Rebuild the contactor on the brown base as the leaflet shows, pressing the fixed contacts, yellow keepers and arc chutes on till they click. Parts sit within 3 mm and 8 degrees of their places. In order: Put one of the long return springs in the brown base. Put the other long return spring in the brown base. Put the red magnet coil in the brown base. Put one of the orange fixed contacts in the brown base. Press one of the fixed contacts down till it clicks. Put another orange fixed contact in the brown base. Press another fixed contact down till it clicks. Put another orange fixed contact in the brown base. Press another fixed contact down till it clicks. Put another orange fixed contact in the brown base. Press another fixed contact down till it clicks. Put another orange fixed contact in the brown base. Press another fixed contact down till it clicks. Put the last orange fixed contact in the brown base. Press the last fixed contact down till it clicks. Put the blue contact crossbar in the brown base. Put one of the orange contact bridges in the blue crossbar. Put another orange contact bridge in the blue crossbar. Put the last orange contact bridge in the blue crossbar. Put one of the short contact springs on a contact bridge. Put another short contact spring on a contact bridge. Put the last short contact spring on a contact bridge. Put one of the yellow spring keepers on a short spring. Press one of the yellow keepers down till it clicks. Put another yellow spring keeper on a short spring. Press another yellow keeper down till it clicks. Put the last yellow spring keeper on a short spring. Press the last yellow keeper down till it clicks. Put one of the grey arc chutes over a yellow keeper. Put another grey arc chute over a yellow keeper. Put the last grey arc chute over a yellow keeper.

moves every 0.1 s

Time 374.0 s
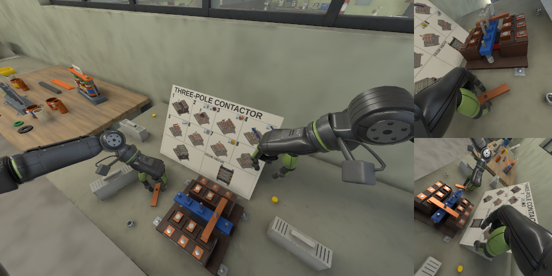C544 R537581305500600500414500551017t515525624i515569625m506544574r490540566l479539560e625528258 L455631319502597476400502499014t516473624i516432626m506457575r490460566l479461560e380568281

hold
Lt499496500i500506500
Lt499496500i500506500
Lt499495500i500501500
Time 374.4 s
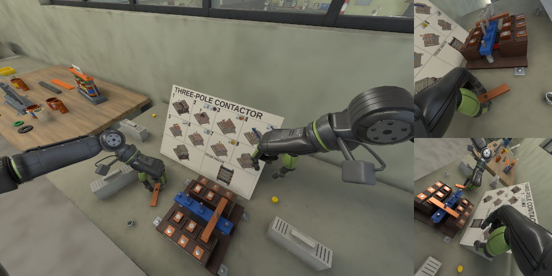C544 R537581305500600500414500551017t515525624i515569625m506544574r490540566l479539560e625528258 L455631319502597476400502499008t516471625i515439626m506457575r490460566l479461560e380567281

Lt499495500
Lt499493499
Lt499496499i500503499
Lt499490497i501510497m500500498r500500499l500500499
Lt500484495i502516495m500500497r500500497l501500497
Lt501480494i503518494m500500497
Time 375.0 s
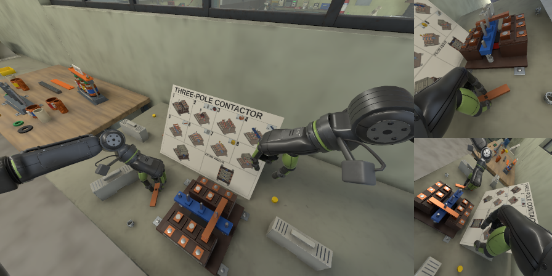C544 R537581305500600500414500551017t515525624i515569625m506544574r490540566l479539560e625528258 L455631319502597476400502498005t516469625i516441625m506457572r490460564l479461558e380567281

Lt501481494i503516494m500500497r500500497l501499497
L502499498m500500497r500500497
L505490496500502500500m500500497r500500497l500500498
L509478494500504500500t501484495i502513495m500500497r500500497l500500498
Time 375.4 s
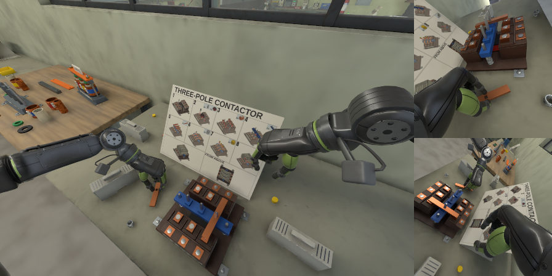C544 R537581305500600500414500551017t515525624i515569625m506544574r490540566l479539560e625528258 L457628318501597476400502500005t516469625i516441625m507456569r490460560l479460555e380567281

L517466490500508500500t501485496i501512496m500500497l500500498e504490509
L525459485500512500500t501487496i501511496m500500497r500499497l500499498e508487516
L529457484500513500500t501486496i502512496m500500497l500499498
L529458483500513500500t501484495i502515495m500500497l500499498
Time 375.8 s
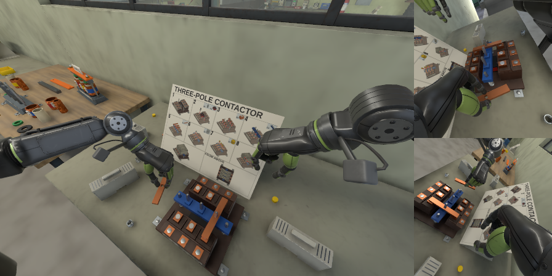C544 R537580305500600500414500551017t515525624i515569625m506544574r490540566l479539560e625528258 L467610312497597477402502518005t516468625i516441626m507456565r490459557l478459552e383562287

L531460482500514500500t502482494i503516494m500499498r500499499
L534465480500514500500i503517494m500499498l500499499
L539475477499514500500r499499499
L542485475499514500500r499499499e535495531
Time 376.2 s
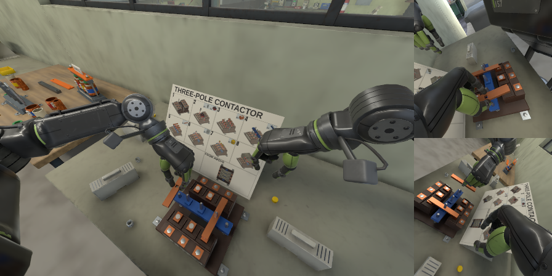C544 R537580305500600500414500551017t515525624i515569625m506544574r490540566l479539560e625528258 L483598303492597477408501539005t516468624i516441626m507455563r490458556l478458551e394559299

L542492476500513500500e537494529
L538498478500511500500
L525505484500508499500
L512509491500504499500
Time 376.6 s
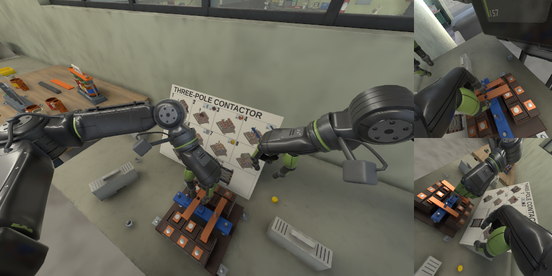C544 R537581305500600500414500551017t515525624i515569625m506544574r490540566l479539560e625528258 L496598295488597479415501552005t516468624i516441626m507455563r490458556l478458551e408558309

L503506496
hold
hold
hold
L500499500
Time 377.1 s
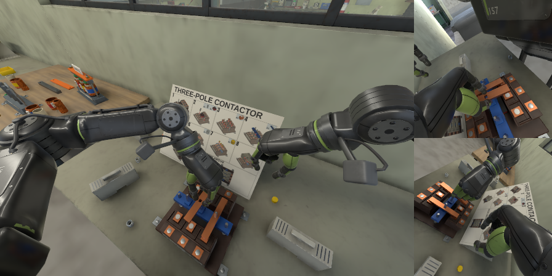C544 R537581305500600500414500551017t515525624i515569625m506544574r490540566l479539560e625528258 L497600295489597479415501552005t516468624i516441626m507455563r490458556l478458551e409559310

hold
L500499499501498500500
L501499498501496500500
L501500498501495500500
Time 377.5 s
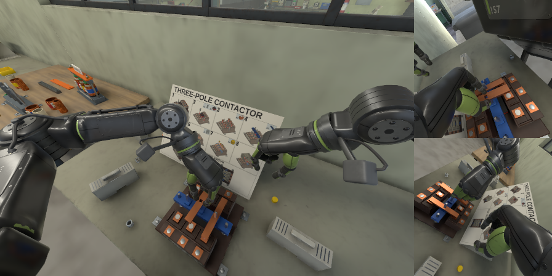C544 R537581305500600500414500551017t515525624i515569625m506544574r490540566l479539560e625528258 L497600295489597479413501550005t516468624i516441626m507455563r490458556l478458551e409559309

L500501499
L499502499
L499502499
L499503499
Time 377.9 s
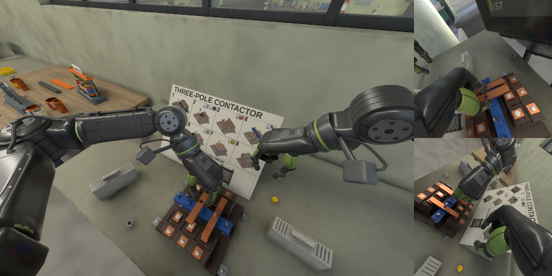C544 R537581305500600500414500551017t515525624i515569625m506544574r490540566l479539560e625528258 L497601295490597480412501547005t516468624i516441626m507455563r490458556l478458551e408560309

L499503499
L499502499
hold
hold
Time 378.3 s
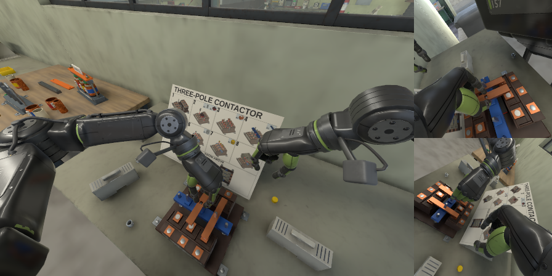C544 R537581305500600500414500551017t515525624i515569625m506544574r490540566l479539560e625528258 L497602295490597480412501548005t516468624i516441626m507455563r490458556l478458551e408560309

L500499499
hold
Lt503483494i503517493r500499500
hold
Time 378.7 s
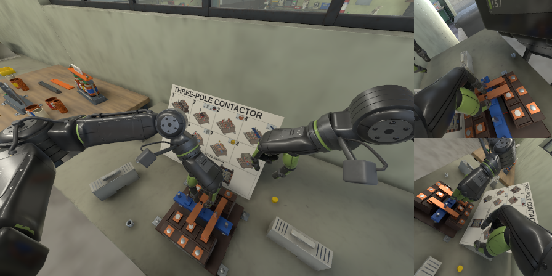C544 R537581305500600500414500551017t515525624i515569625m506544574r490540566l479539560e625528258 L497603295490597480412501548005t516468624i516441626m507455563r490458556l478458551e408560309

L499500499
hold
hold
hold
